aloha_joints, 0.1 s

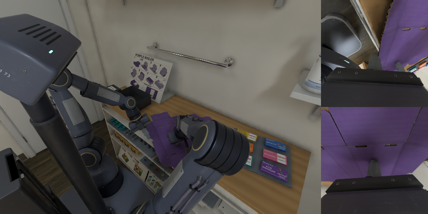R joints -11 25 20 113 -22 36 -22, 413 -1 798, 18 35 -92, -91 42 -2, 0. L joints -35 2 -34 130 11 38 -129, 340 140 798, 17 -43 -88, 83 -42 37, 0. Torso joints 321. Base. Camera -38 -356 1433, 57 59 -58, 70 -71 -3
[-0.617, 0.039, -0.588, 2.275, 0.194, 0.667, -2.248, 0.00, -0.188, 0.439, 0.351, 1.970, -0.386, 0.623, -0.376, 0.00, 0.321, 0.000, 0.000, 0.000]

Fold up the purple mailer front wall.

[-0.641, 0.028, -0.565, 2.212, 0.164, 0.723, -2.172, 0.00, -0.188, 0.456, 0.345, 1.979, -0.388, 0.624, -0.374, 0.00, 0.320, 0.000, 0.000, 0.000]
